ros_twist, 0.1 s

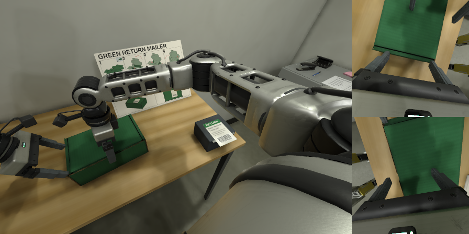R 454 -18 949, 2 14 -99, 100 -5 1, 106. L 496 115 941, -3 -48 -87, -100 5 1, 104. Base. Head -36 45. Camera 104 -48 1351, 57 -42 -71, -59 -81 0

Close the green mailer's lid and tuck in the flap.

right_twist: {linear: {x: 0.006, y: -0.005, z: -0.012}, angular: {x: 0.00, y: 0.00, z: 0.00}}
right_gripper: {position: 0.106}
left_twist: {linear: {x: 0.000, y: 0.000, z: 0.000}, angular: {x: 0.00, y: 0.00, z: 0.00}}
left_gripper: {position: 0.104}
cmd_vel: {linear: {x: 0.000, y: 0.000}, angular: {z: 0.00}}
head: {pan: 0.00, tilt: 0.00}
